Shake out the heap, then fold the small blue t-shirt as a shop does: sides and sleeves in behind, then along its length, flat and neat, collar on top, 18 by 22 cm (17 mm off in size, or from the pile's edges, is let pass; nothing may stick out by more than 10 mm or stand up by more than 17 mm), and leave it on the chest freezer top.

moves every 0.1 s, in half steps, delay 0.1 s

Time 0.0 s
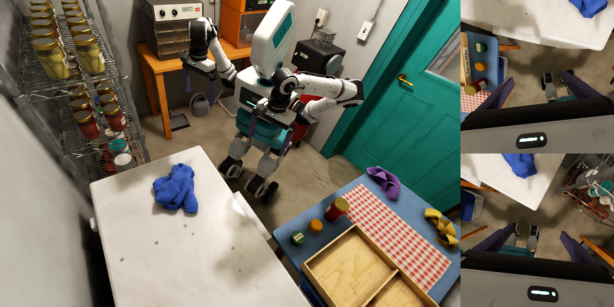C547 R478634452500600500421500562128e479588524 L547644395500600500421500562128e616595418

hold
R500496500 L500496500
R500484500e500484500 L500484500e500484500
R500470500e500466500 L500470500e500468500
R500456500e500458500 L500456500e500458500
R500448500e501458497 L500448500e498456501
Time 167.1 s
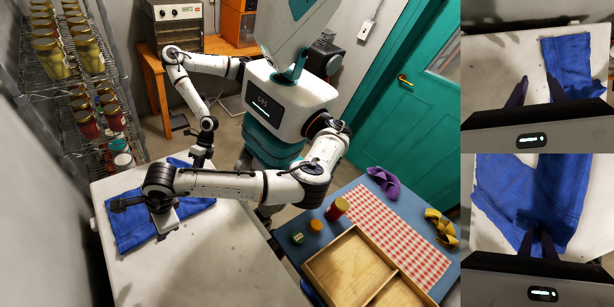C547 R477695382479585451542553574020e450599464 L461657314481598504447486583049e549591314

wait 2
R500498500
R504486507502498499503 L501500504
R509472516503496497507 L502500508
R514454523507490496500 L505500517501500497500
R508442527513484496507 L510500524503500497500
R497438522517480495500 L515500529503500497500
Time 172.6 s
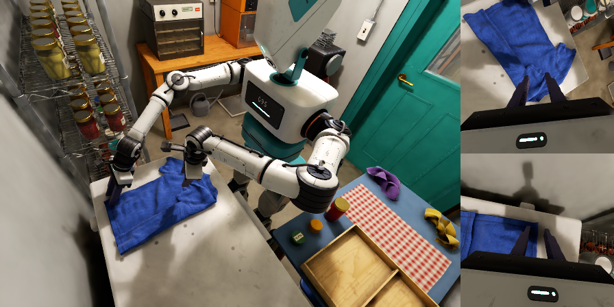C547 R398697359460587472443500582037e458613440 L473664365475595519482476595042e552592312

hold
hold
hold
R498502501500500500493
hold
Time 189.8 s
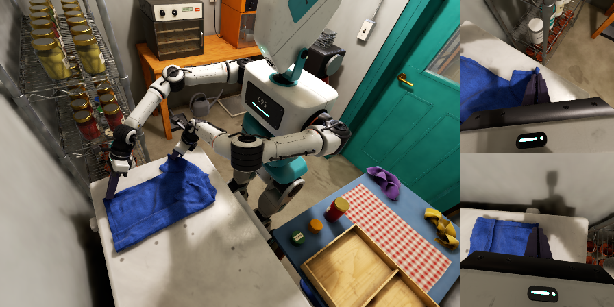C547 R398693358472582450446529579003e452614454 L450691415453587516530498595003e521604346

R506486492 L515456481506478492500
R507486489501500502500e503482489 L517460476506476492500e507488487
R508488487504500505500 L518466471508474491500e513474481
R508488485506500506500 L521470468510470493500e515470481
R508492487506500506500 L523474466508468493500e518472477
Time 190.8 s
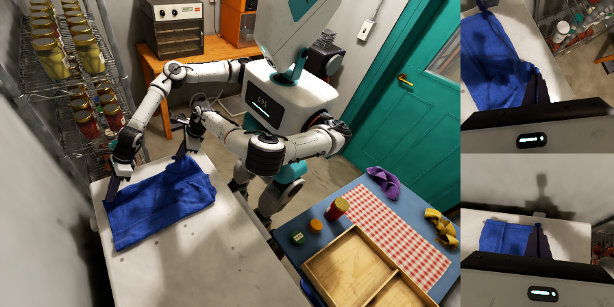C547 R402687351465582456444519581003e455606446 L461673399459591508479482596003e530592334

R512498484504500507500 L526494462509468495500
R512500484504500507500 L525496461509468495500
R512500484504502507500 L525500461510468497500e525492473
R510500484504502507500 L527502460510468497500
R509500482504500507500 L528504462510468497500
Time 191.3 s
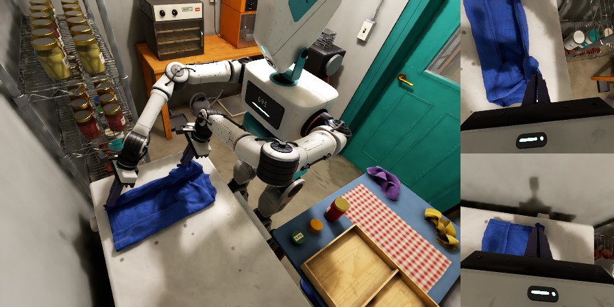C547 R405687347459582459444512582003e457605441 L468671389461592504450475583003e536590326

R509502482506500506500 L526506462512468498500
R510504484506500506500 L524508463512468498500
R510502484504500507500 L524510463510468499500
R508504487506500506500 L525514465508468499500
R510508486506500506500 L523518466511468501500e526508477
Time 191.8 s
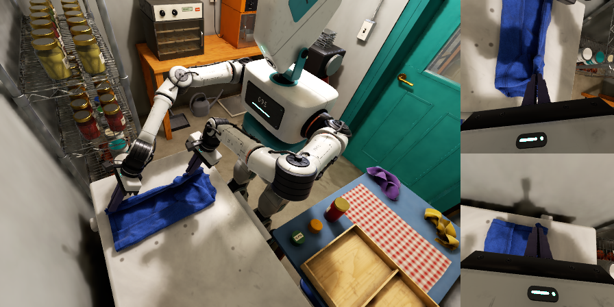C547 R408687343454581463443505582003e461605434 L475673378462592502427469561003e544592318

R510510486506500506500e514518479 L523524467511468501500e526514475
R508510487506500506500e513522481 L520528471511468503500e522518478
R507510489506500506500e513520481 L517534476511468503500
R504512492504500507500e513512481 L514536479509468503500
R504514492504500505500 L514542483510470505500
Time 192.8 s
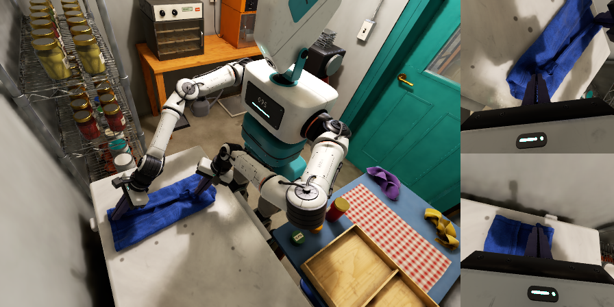C547 R411693338446578470444492582003e468612425 L483690367456590497411456510003e553605309

L500500500
hold
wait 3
R499504498506500505500 L506506500501500502500
R499508498513500507500 L511512503499500504500
R501510497515500508500e526532477 L516514503
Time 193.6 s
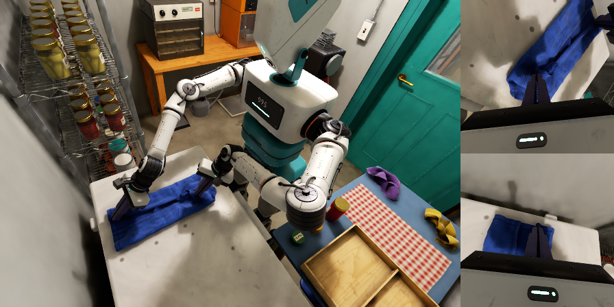C547 R411693338444578472444490582003e469613424 L484691367455589497411455508003e553607309

R501510497513500508500 L514512504501500504500
L509508503
hold
hold
hold
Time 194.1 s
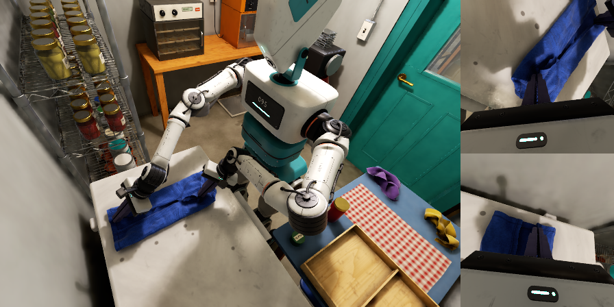C547 R412695337440577478444480580003e474618419 L487693368453588498412453508004e555609308

hold
hold
R500500500501500502505 L500500500500500500504e502512499
Le507516496
R502500499500500500508 L502500499500500500507
R500500500
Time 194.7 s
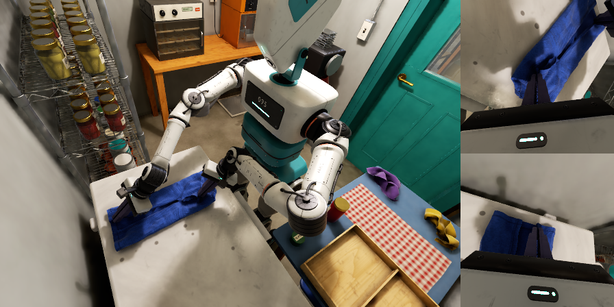C547 R411695337440577478444479580006e474618419 L487693368453588498412453508003e555611308

L502500499
R499500498
R501500497500500500506 L502500499500500500506
hold
hold
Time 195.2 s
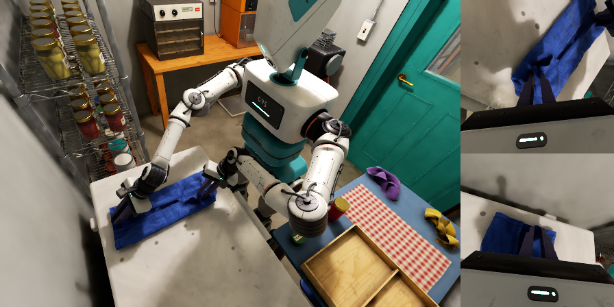C547 R412695337440577478444479581017e475618419 L487693368453588497412453508016e556611308

hold
R500498500500500500505 L500498500500500500505
hold
hold
L502500499
R503492501 L504494501
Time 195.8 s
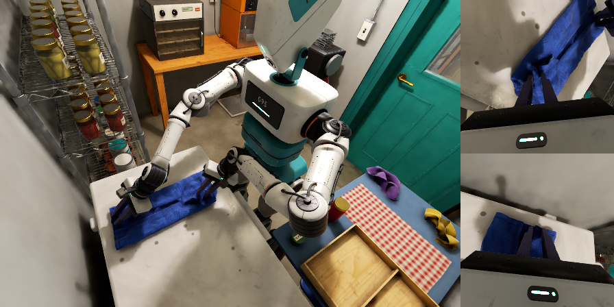C547 R412695337440577478445479581022e475618419 L487693368453588497412453509021e556611308

R507478502 L509484501
R513462508499500498503 L515466501499502498503
R518446517497502497500 L522448503499506496500
R518442524493504492500e460444546 L528440502496514493504
R521450525488504487500 L529442499494522487500
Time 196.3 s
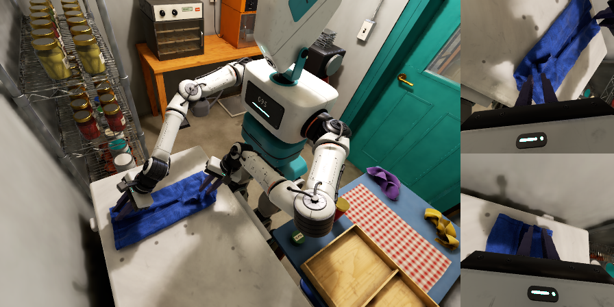C547 R414687339441577478445481581022e470609423 L491686368454589498412454510021e558607306

R522456531487504485500 L526448496493528485505
R529458537488506483500 L524454488492528488500
R533458544488506483503 L522458485489528493500
R534458548491504484500 L522462485489528493500
R533458550493504483500 L522464483490526495503
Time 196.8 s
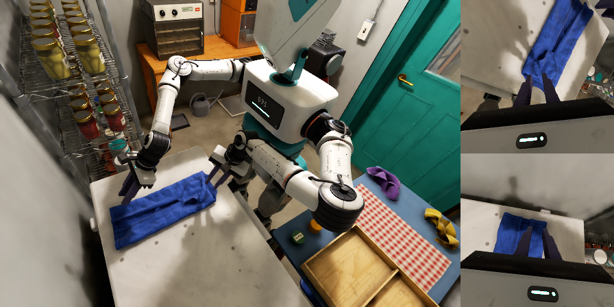C547 R421674348450582471447498585028e459596439 L498672366462593501413464535026e566595305

R535462552495504483500 L519466481488526495500e530474495
R538466555495504485503 L519472481489526497500e527474500
R539468557497504484500 L520476483489524497500e528484495
R539472557497504484500 L520478483489522497503
R539476557499502484500 L517482482487522500500
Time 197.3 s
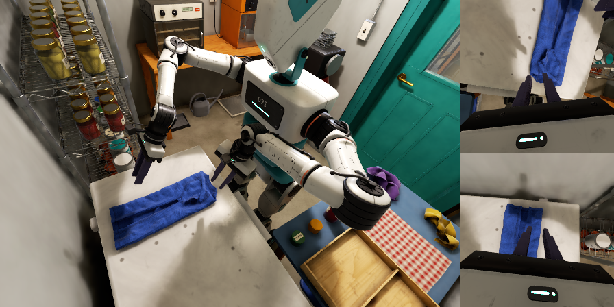C547 R431663363461586468451510586031e454587458 L504663361466594501424472559029e574590303

R540478561500502485503 L515486481488522502500
R541480563502502487500 L515488481489520504500
R536486554502500487500 L512494486490518503500
R528492542503500489500 L509498489492512502500
R517496526 L504500492494508502503
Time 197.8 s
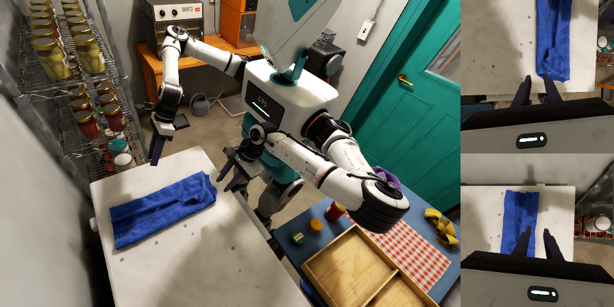C547 R442657379472590467454517587034e453584475 L508660357464593498438478575032e582589302

R508498512
hold
L500500500
hold
hold
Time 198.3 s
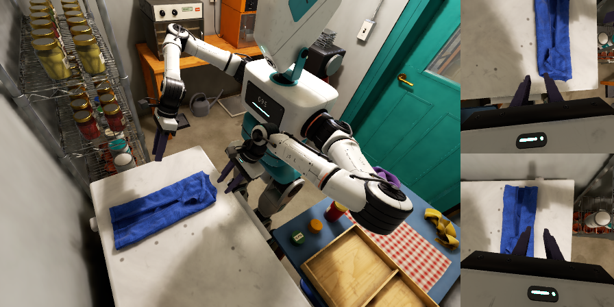C547 R444657383474591468454517587034e453584478 L508660356463593497441479578035e583590302

hold
R505504503501506496500 L501504502500506500500
R514508504500512494500 L499508503497516499500
R521512506499518490500e503494495 L497512505495524497500
R526516511498524488500 L496514508493530498500
R531516511498526488500 L496514508493534498500
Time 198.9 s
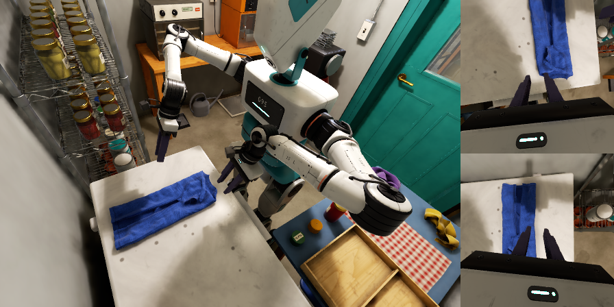C547 R447658383476592470463519591034e453583477 L508661356464593499449481584035e583591302

R530514509500526487500 L498514507493534498500
R528514508500526485500 L498514507493534498500e497500499
R528514510498524486500 L495514506493534498500
R526516511498524488500 L495512506493534498500
R526516511500526487500 L498514507493534498500
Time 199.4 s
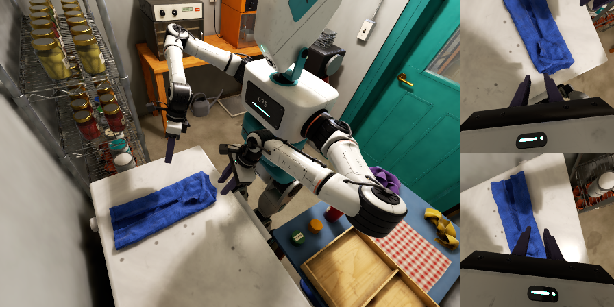C547 R455662386480595474488524596034e453583476 L507665358466594504478488597035e581592301

R528514508500524487500 L498514507493534498500
R526512509498524488500 L497512505493534498500
R526514509498524486500 L495512506493534498500
R526514509500524485500 L496512508493534498500
R526514509500524487500 L498514507493534498500
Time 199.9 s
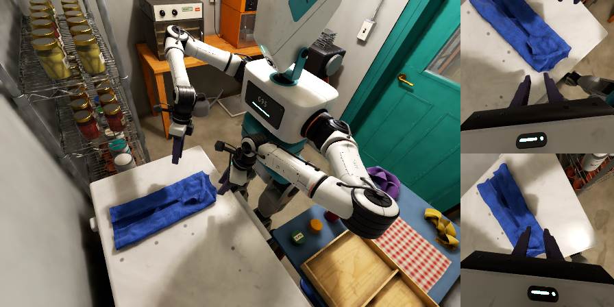C547 R462666389486596478514524596034e453585475 L506668360470595508510495599035e579594301

R526514509498526488500 L497512505493534498500e487498504
R526514509498526488500 L497512505493534498500
R525512511500524487500e500500500 L495512506491534499500
R524512509500524487500e499500503 L498514507493534498500
R526514509498524486500e499504504 L498514507493534498500
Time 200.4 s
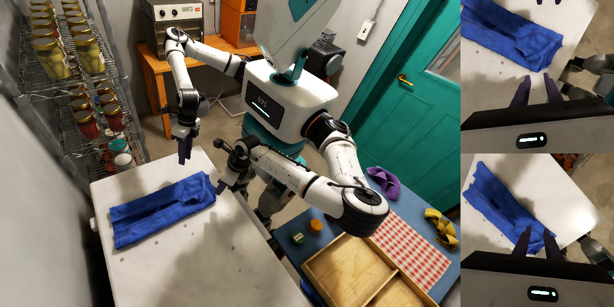C547 R469670391493598480539522589034e452586475 L505672361476596510542501591035e575595302

R528516510498524486500 L498512507493532498500
R526514511498524488500 L495512506493532498500
R526514509500526487500 L495514506493534498500
R528514508500526487500 L495514506493534498500
R528514510498524486500 L498514507493534498500
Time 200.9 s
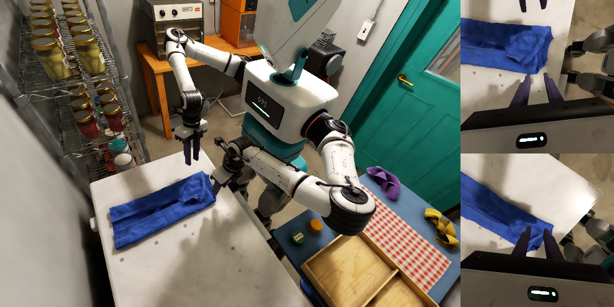C547 R476674394500598479562516577034e452587476 L505676363481598511569505573035e569596303

R528516510498524486500 L498514507493534498500
R528516510500526485500 L496514508493534498500e476498510
R528514510500526487500 L496514508493532498500
R524512509499520490500 L497512505493526498500
R519510507499514492500 L499508504496518499500
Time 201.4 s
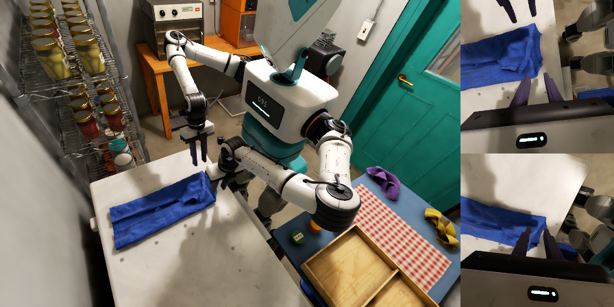C547 R484678397507597478580508559034e451590478 L504680365487599510588507547035e563596305

L499504503498510501500
R503502501
R500500500500500500500
hold
hold
L501502504499506498500
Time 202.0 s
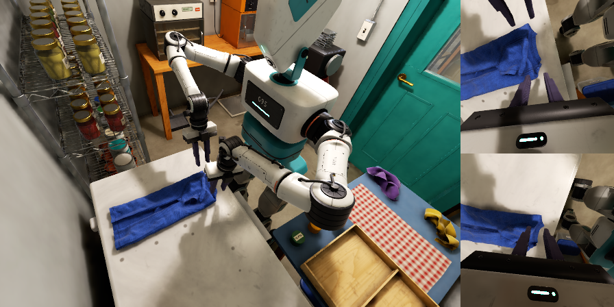C547 R486679398509597477584505554034e451591478 L503681366488599509592508538035e561597306

L501506510501512496500
L503510516501520496500
L504514518498526494500
L502518520498528494500
L502524518500528494500
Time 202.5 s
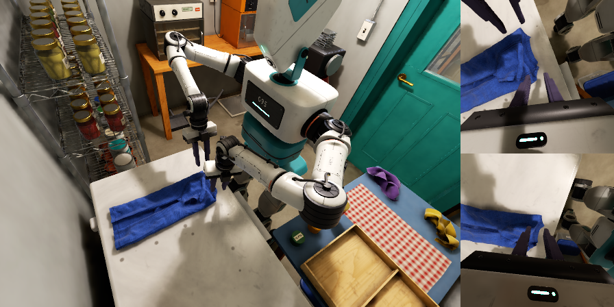C547 R486679397509597477584505554034e451591478 L504683369493599510597505525035e558598308

L503530516500528494500
L502536512499526496500
L499540509499522498500e480516510
L497540503500514500500
L498532501500508500500
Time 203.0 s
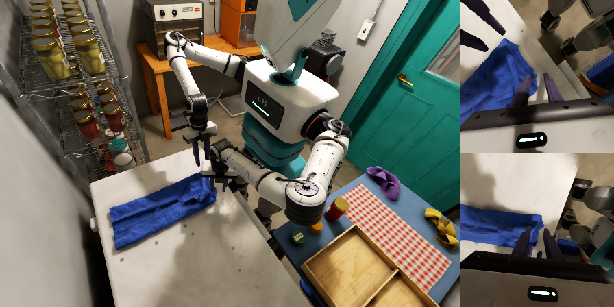C547 R486679398509597477584505554034e451591478 L504692373500599510600500500035e551603311

L500522500500504500500
L500512500500502500500
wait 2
L500500500
hold
L503500497
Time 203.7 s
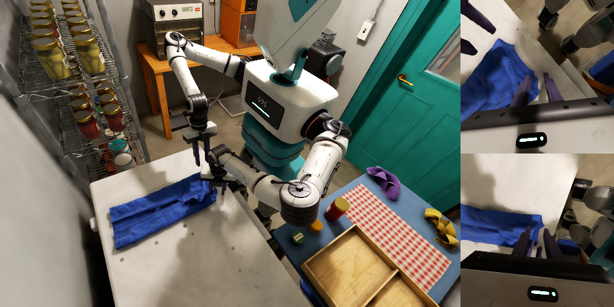C547 R486679397509597477584505554034e451591478 L504697373501599510600500496035e550606311

L506500494
L512500490
L515500487
L515500489
L516502491500498500500
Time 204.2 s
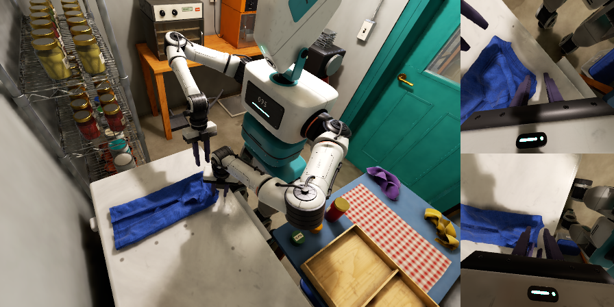C547 R486679398509597477584505554034e451591478 L507697370500599510600500496036e552606310

L519502494500496500500
L520500498500496500500
L519500500500494500500
L520502502500494500500
L520502504500494500500
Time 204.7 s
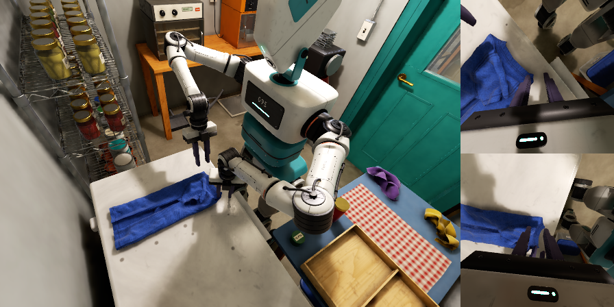C547 R486679398509597477584505554034e451591478 L512697370500599510600500500036e556606307

L520500504500494500500
L520500504499492498500
L518500505499492498500e505494496
L514500506500494500500e505494496
L510498505500496500500e502496499
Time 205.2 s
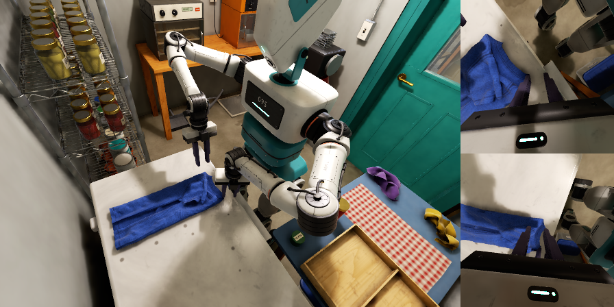C547 R486679397509597477584505554034e451591478 L517697371499599510600500506035e559605306

L507490502500494500500
L501480502500492500500
L496466499500488500500
L491458497502482499500
L481462491502480499500
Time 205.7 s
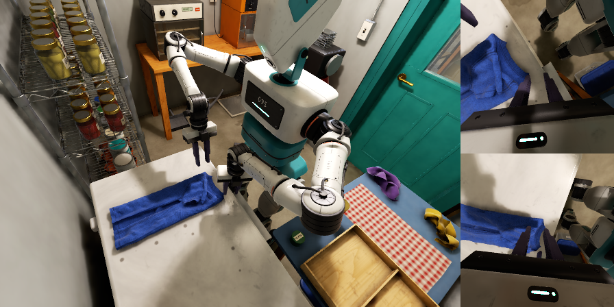C547 R486679398509597477584505554034e451591478 L517692371498599510599500515035e560603306

L469470487502482499500
L462478485504484501500
L459484484504484501500
L466490486503488501500
L476496491501492502500
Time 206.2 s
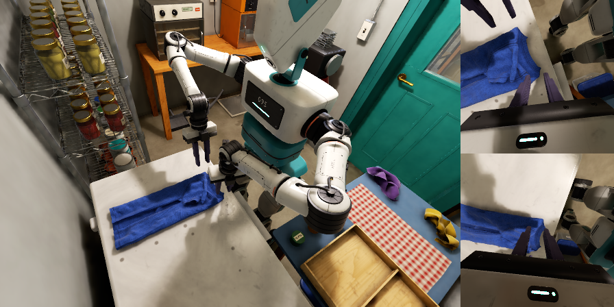C547 R486679397509597477584505554034e451591478 L508685367496599513595500531035e561600306

L487498493e497494503
L495500497e497492503
L498500501500500500500
L500500500
R500502500500500500503 L502500499500500500503
R502508499501500502500 L505504496501494502500
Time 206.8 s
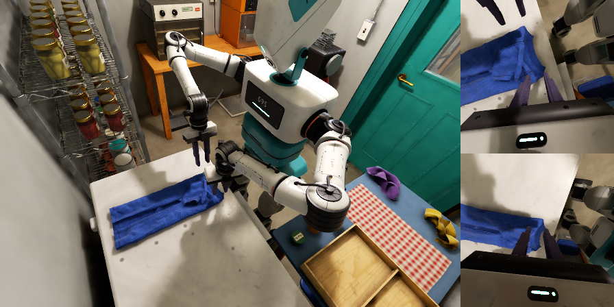C547 R486679398509597477584505554034e451591478 L506684366495599513594500534035e561599306

R504516499503500503504 L506508494499486503506
R508528498506502506500 L511516488495478506500
R509536495509502508505 L515522487494474506500
R509542495506500506500 L513526488495478506500
R506544494504500505500e501512462 L508530491497484503500
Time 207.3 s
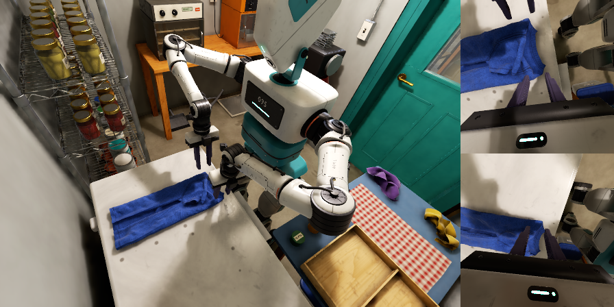C547 R488685397505598481584506554039e451592471 L508688364490599509588505547041e564600305

R505544496e501512470 L503534497
R503542497 L500538500498498501500
R503534497 L499532503
R501526497 L499524503
hold
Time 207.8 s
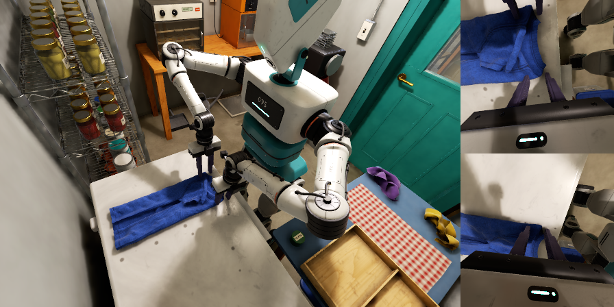C547 R489696396503598483584507554039e451597464 L509697363488599506584507553041e563605304

R500504500 L500504500
hold
R500500500500500500495 L500500500500500500495
L500500500
hold
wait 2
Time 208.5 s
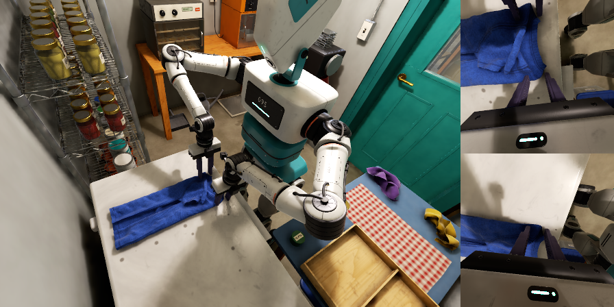C547 R489698396502598483584507554034e451598463 L509698363487599506584507553042e562606305

hold
R500502500502500499492 L500502500502500499493
hold
hold
hold
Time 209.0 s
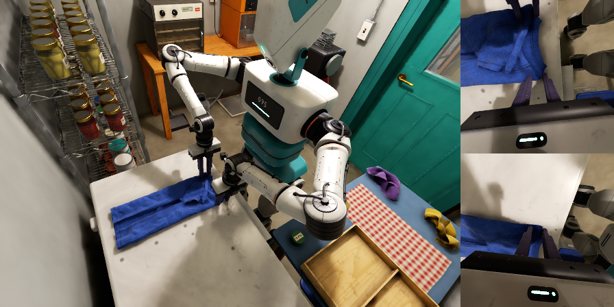C547 R489698395502599483584507554026e451598463 L509698363488599507584507553030e563606304

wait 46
R500500500500500500490 L500500500500500500490
R500500500500500500490 L500500500500500500490
R500502500500500500490 L500500500500500500490
hold
hold
hold
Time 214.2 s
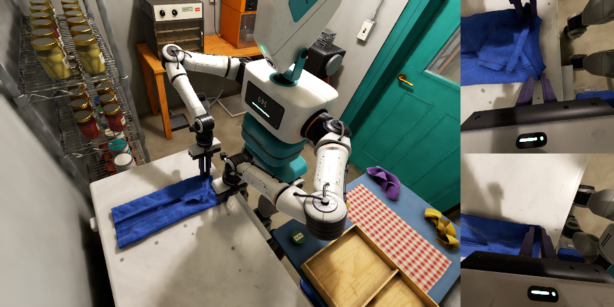C547 R489698395502599483584507554017e451598463 L509698364488599507584507554020e563606304

R500502500500500500493 L500502500500500500493
hold
hold
hold
R503502501499500498495 L500500500500500500493
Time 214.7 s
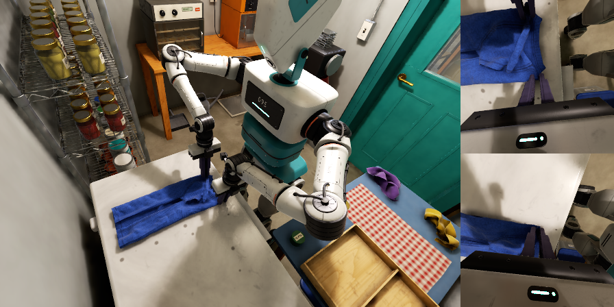C547 R489698395502599483584507554010e451598463 L509698364488599507584507554013e563606304

R503502501499500498495 L500500500500500500493
hold
R500504500
hold
R501504502500500500490 L500502500
hold
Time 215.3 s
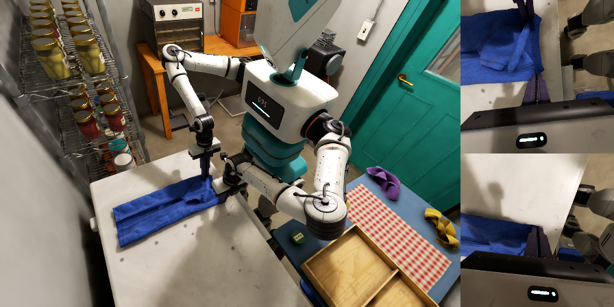C547 R489698395503598483584507554005e451598464 L509698364487599507584507554004e563606304

hold
hold
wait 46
R500502500 L500500500
R503496501 L502494499
R503488503 L503486501
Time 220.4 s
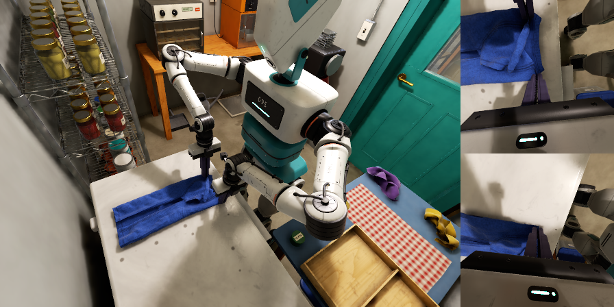C547 R489698396503598482584507554004e450598464 L509698364487599507584507554004e563606304

R503476503499500498500 L503476503501500502500
R503468503497500499500 L505468503503500501500e513476496
R504466505497500499500 L505464503503500501500
R506466505497500499500 L505466503503500501500
R503472503 L505472503
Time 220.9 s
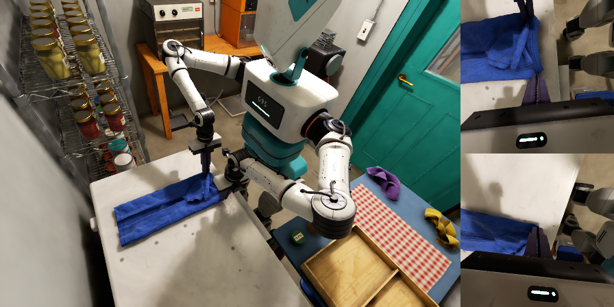C547 R490691397504598481584507554004e451594467 L510691364486599508584507554004e565602304

R503480501499500498500 L504480501
hold
R500498500 L500498500
hold
hold
